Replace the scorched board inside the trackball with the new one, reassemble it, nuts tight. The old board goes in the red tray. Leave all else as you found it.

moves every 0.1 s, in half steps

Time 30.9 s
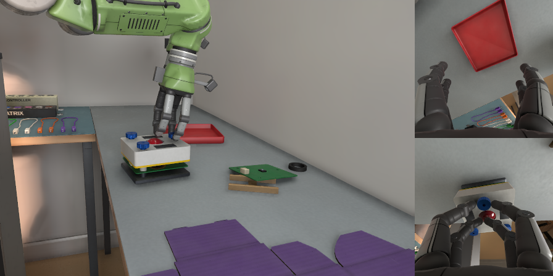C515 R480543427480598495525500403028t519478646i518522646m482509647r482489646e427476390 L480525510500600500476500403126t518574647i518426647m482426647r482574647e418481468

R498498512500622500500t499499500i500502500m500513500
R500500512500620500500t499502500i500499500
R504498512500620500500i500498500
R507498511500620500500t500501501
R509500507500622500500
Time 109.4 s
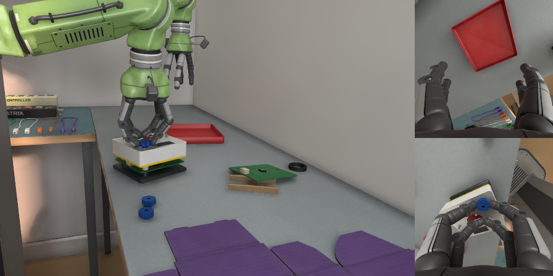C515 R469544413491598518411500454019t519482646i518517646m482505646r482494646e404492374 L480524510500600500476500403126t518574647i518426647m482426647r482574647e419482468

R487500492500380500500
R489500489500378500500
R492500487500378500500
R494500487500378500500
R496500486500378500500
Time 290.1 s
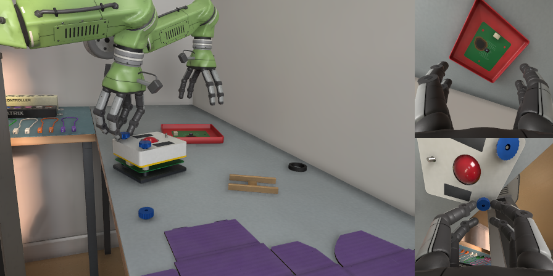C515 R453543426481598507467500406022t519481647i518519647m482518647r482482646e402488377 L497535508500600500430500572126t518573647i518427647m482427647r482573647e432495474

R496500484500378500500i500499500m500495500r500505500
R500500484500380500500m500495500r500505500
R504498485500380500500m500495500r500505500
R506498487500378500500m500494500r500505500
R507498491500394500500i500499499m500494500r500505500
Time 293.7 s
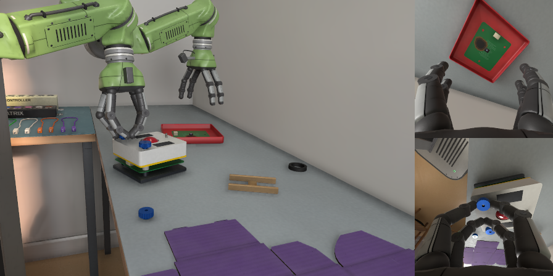C515 R459544421510598482589500546020t519482646i518517646m482505646r482494646e399495378 L497535508500600500430500572126t518573647i518427647m482427647r482573647e432495474

R487496496500584500500t500499500i500501500m500501500r500499500
R498498500500492500500t500498500m500501500r500499500
R508498503500414500500i500501499m500502499r500498499
R511498505500384500500t500498500i500502500m500502500r500498500
R509498507500380500500t500495500i500505500m500508500r500492500
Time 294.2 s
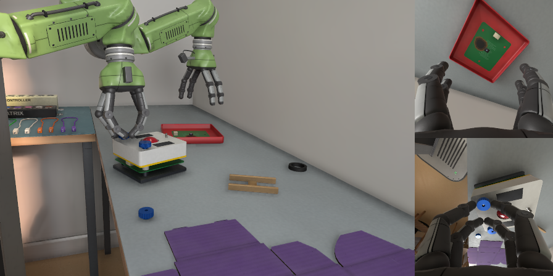C515 R459544422512598483581500559025t518479646i518520646m482508646r482491646e398495378 L497535508500600500430500572126t518573647i518427647m482427647r482573647e432495474

R507498509500380500500t500497500m500514500r500488500
R506500513500378500500t500499500i500502500r500489500
R502500514500380500500t500502500i500499500
R498500512502380500500
R496498513502380500500
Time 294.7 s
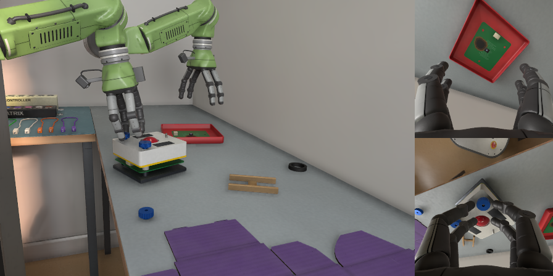C515 R461544426520598503483500599029t518477646i518523647m482521646r482479646e393496372 L497535508500600500430500572126t518573647i518427647m482427647r482573647e432495474

R491498511502380498500
R487498510500380498500
R487498508500380500500
R485500506500380500500
R484500502500380500500t500503500i500496500m500496500r500504500
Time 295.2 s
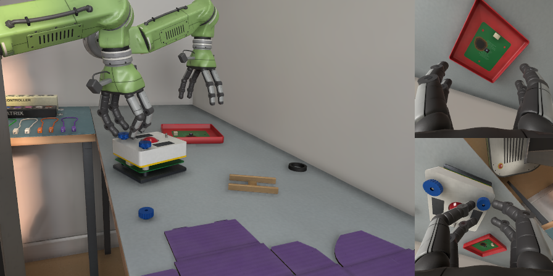C515 R458544429506598520404500529028t518478646i518522647m482522646r482478646e393495371 L497535508500600500430500572126t518573647i518427647m482427647r482573647e432495474

R484500498500378500500t500504500i500495500
R483498496500378500500t500504500i500495500m500496500r500504500
R485498494500380500500t500499500i500498500m500496500r500504500
R487498490500380500500i500500499m500496500r500504500
R488498487502378500500t500499500i500500499m500496500r500504500
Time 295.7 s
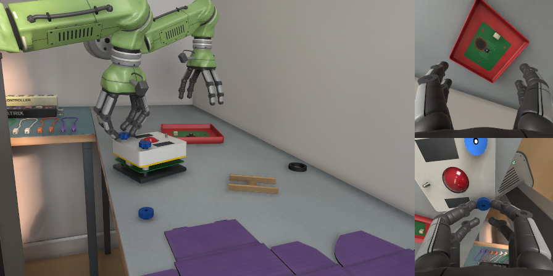C515 R454544428485598514431499428024t519479646i518519647m482516646r482484646e400490376 L497535508500600500430500572126t518573647i518427647m482427647r482573647e432495474

R490498485502378500500m500496500r500504500
R494498485500378500500m500496500r500504500
R498500484500378500500i500501500m500496500r500504500
R500500486500380500500i500501500m500496500r500504500
R502498486500380500500m500496500r500504500
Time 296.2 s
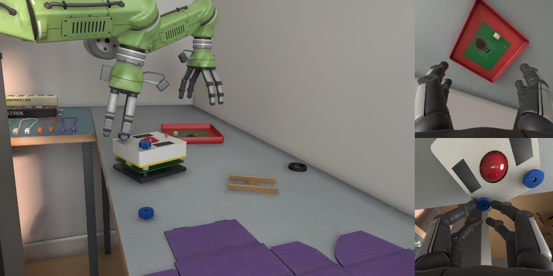C515 R453544424480598493534500406025t519479646i518520646m482510646r482490646e404483380 L497535508500600500430500572126t518573647i518427647m482427647r482573647e432495474

R506498487502380500500m500495500r500504500
R507500491502414500500m500495500r500504500
R498502498500506498500t500502500i500497500m500498499r500502499
R491500507500584498500t500507498i500491497m500492496r500508496e504500498 Le500502500
R491500511500616500500t500503500i500497500m500497500r500503500
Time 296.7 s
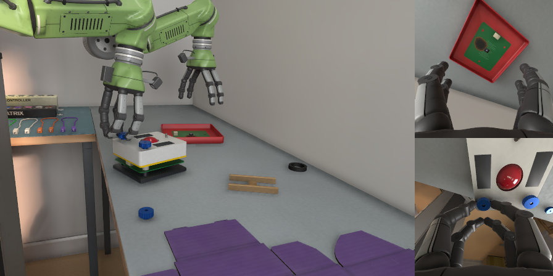C515 R453544423484598487560500420022t519481646i518519646m482506646r482493646e404480381 L497535508500600500430500572126t518573647i518427647m482427647r482573647e432495474

R491500511500622500500t500501500m500498500r500501500
R496498513500622500500t500504499i500493498m500493497r500507497
R498500512500622500500t500507497i500489496m500489494r500511494
R502500512500620500500t500508497i500489496m500488494r500512494
R504500512500620500500t500509497i500487496m500487494r500513494
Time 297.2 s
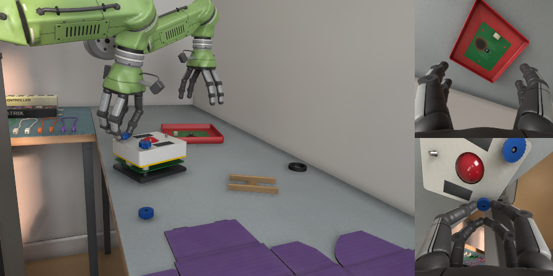C515 R453544427481598509455500411020t518482646i518518646m482505646r482494646e402487377 L497535508500600500430500572126t518573647i518427647m482427647r482573647e432495474

R507500511500622500500t500510497i500486495m500486493r500514493
R509498507500622500500m500485493r500515493
R511498505500620500500
R512500502500622500500
R512500498500622500500
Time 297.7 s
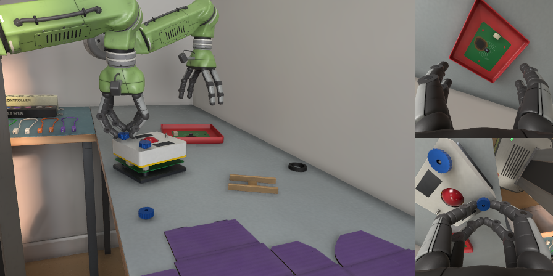C515 R457544429500598521400500501019t518482646i518517646m482505646r482494646e394493372 L497535508500600500430500572126t518573647i518427647m482427647r482573647e432495474

R511500494500620500500
R511500493500620500500
R509500489500622500500
R506498487500622500500
R504498485500622500500
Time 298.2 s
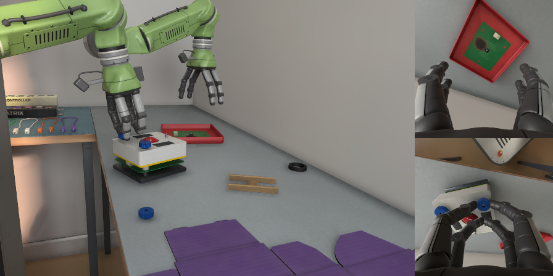C515 R460544427518598509456500590019t518482646i518518646m482505646r482494646e392495371 L497535508500600500430500572126t518573647i518427647m482427647r482573647e432495474

R500500484500622500500
R498498484500622500500
R494498485500622500500
R492500485500620500500
R488498487500620500500
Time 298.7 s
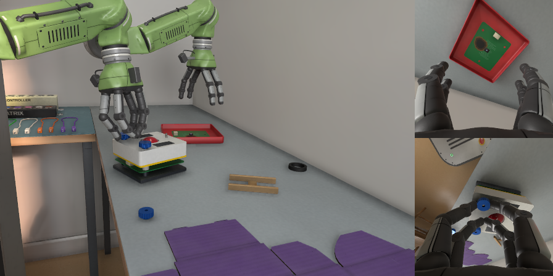C515 R460544422516598487561500579019t518482646i518518646m482505646r482494646e396495376 L497535508500600500430500572126t518573647i518427647m482427647r482573647e432495474

R487498490500620500500t500508497i500488496m500487494r500513494
R485500492500620500500t500507497i500490497m500489495r500511495
R485498496500602500500t501504498i500494498m500493497r500507497
R492498497500556500500
R496498499500518500500
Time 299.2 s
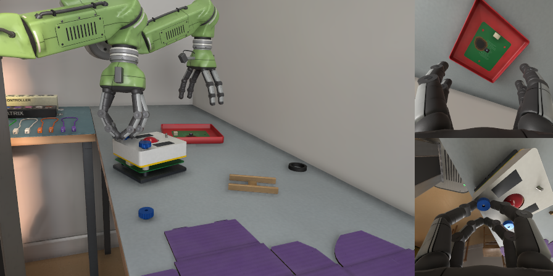C515 R457544421500598479600500501020t518481646i518518646m482505647r482494646e402495381 L497535508500600500430500572126t518573647i518427647m482427647r482573647e432495474

Rt500506498
Rt500507498i499492498m500491496r500509496
Rt500504499i500495499m500494498r500506498
Rt500501500i500499500m500499500r500501500
R498500498t500499500i500501500m500501500r500499500
Rt500498500i500501500m500501500r500499500
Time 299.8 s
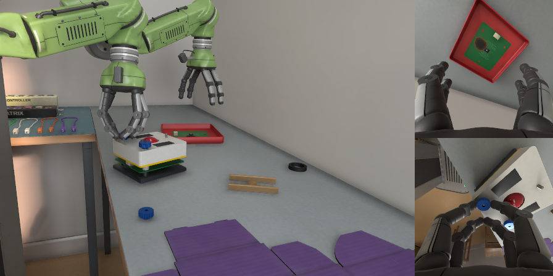C515 R457544421500598479600500500023t518480647i518519646m482507647r482492647e402495381 L497535508500600500430500572126t518573647i518427647m482427647r482573647e432495474

Rt500497499i500502499m500502499r500498499
Rt500497500i500503500m500503500r500497500
Rt500493500i500508500m500510500r500489500
Rt500495500i500509500m500515500r500485500
Rt500498500i500509500m500513500
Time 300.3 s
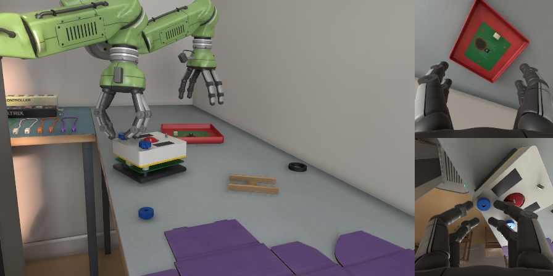C515 R457544421500598479600500500037t518473646i518527646m482518647r482481646e402495381 L497535508500600500430500572126t518573647i518427647m482427647r482573647e432495474

Rt500502500i500506501
Ri500504501m500504500
hold
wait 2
R498492498i500501500
R498472498
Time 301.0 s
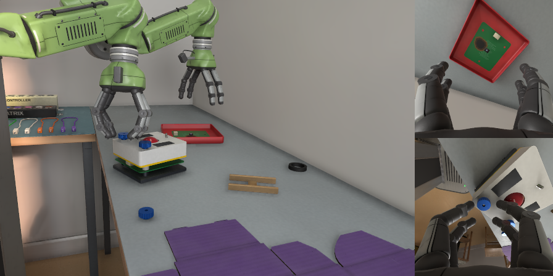C515 R457543421500598480600500500039t518476646i518531647m482524647r482476646e402495381 L497535508500600500430500572126t518573647i518427647m482427647r482573647e432495474

R505460489500482500500i500497500
R518464467500444500500i500495500
R530476448500412500500i500494500
R535488441500398498500
R535494443500394498500
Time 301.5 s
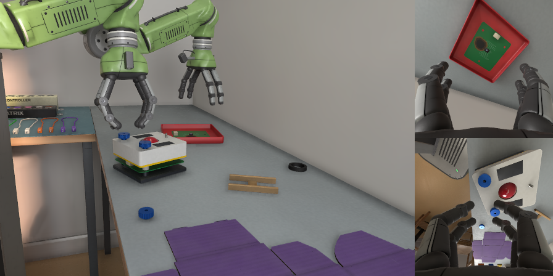C515 R463536412511598483585500553033t518476646i518525647m482524647r482476646e398493375 L497535508500600500430500572126t518573647i518427647m482427647r482573647e432495474

R532498448498394498500
R530498450498394498500
R528500452500394500500
R526500452500396500500
R524500451500396498500
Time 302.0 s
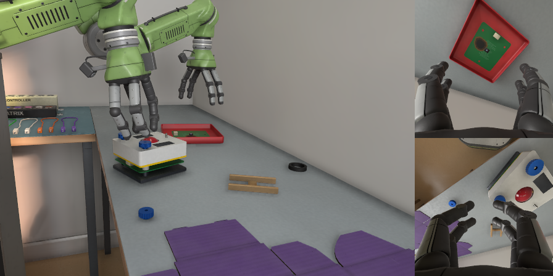C515 R471536399520598500504499600033t518476646i518524647m482524647r482476646e391494369 L497535508500600500430500572126t518573647i518427647m482427647r482573647e432495474

R520498449500394498500
R518498449500394498500
R516500450498394498500
R515500448498394498500
R513504446500394500500
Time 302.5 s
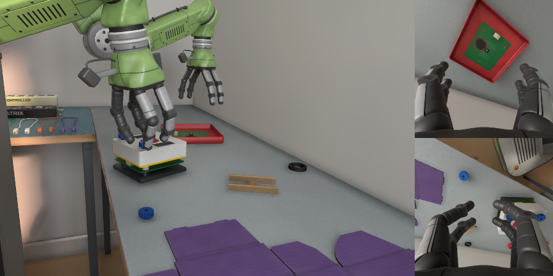C515 R476536386512598517420500560033t518476646i518524647m482524647r482476646e394491368 L497535508500600500430500572126t518573647i518427647m482427647r482573647e432495474

R511518444500394500500
R509536448500406498500
R505562463498436498500
R501574480498464498500
R499566490
